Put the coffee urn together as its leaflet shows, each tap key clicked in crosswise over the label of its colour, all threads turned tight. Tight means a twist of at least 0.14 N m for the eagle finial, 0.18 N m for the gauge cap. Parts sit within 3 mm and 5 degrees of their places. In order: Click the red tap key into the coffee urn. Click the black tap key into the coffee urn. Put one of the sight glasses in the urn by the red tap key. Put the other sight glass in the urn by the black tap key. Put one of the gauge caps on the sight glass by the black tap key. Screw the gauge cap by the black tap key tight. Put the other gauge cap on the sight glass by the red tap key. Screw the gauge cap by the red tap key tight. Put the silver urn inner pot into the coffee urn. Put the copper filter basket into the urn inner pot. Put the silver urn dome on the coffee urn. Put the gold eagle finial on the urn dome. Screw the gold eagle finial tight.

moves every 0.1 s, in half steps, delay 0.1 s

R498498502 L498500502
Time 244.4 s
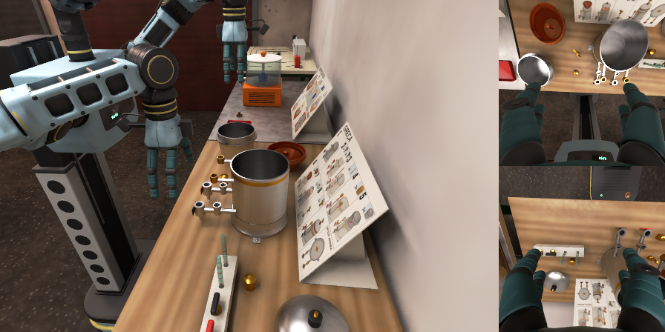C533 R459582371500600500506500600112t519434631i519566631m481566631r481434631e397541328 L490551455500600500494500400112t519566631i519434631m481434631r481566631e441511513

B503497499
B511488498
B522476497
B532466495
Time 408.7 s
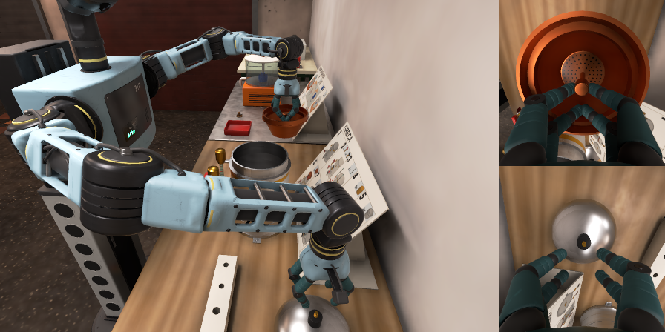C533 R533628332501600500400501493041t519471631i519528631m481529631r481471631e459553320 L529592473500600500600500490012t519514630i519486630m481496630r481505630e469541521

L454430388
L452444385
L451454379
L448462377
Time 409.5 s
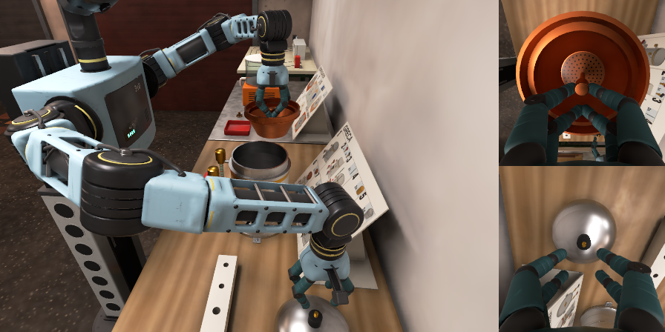C533 R533628332501600500400501493041t519471631i519528631m481529631r481471631e459553320 L514574433500600501600500490012t519514630i519486630m481496630r481505630e476530499

L458502398
L469518426
L480528453
L488524480
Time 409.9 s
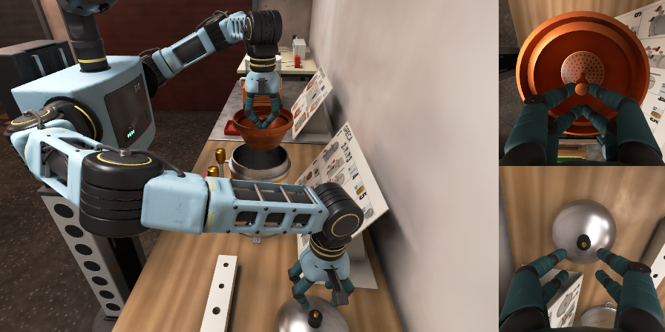C533 R533628331501600500400501493041t519471631i519528631m481529631r481471631e459553320 L507574415500600501600500490012t519514630i519486630m481496630r481505630e478528485

hold
hold
hold
hold
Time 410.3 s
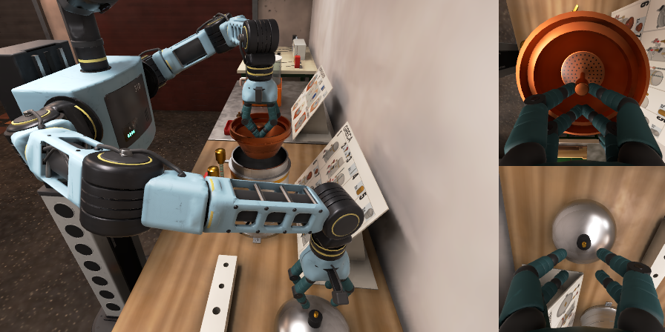C533 R533628332501600500400501493041t519471631i519528631m481529631r481471631e459553320 L506577412500600500600500490012t519514630i519486630m481496630r481505630e479529483

Li500543466
hold
L499498504
hold
L497498505
L497498505
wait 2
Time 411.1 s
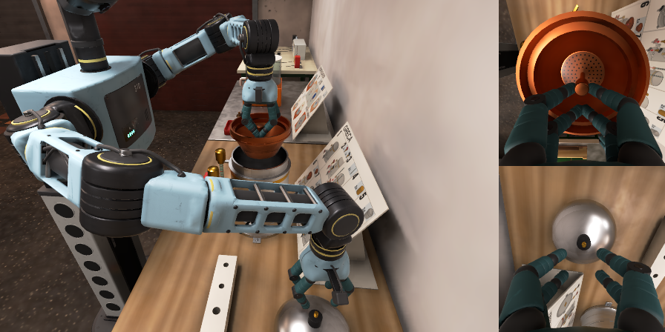C533 R533628331501600500400501493041t519471631i519528631m481529631r481471631e459553320 L506577412500600500600500490012t519514630i519486630m481496630r481505630e479529484

hold
L498518500500500502500
L496540501501500504500
L496564501
L498574500
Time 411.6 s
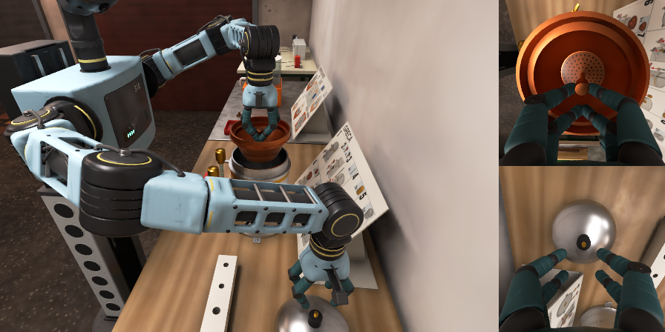C533 R533628331501600500400501493041t519471631i519528631m481529631r481471631e459553320 L506581412499600501599501490012t519514630i519486630m481496630r481505630e479530484

L498568502
L496554503
L496538503500500500500
L496528503
